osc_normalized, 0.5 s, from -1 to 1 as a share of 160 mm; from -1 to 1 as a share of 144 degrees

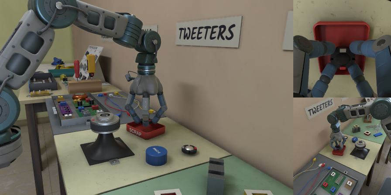R 637 168 50, 1 0 -100, 93 -38 1, 38, tips 0 -28 157, 30 0 157, 0 29 157, -27 0 157. Base. Camera 381 -520 318, 34 91 -25, 94 -35 1

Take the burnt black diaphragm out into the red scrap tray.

[-0.003, -0.003, -0.064, 0.000, 0.000, 0.000, 0.71, 0.000, 0.000, 0.000, 0.000, 0.000, 0.000, 0.000, 0.000, 0.000, 0.000, 0.000, 0.000, 0.000, 0.000, 0.000]
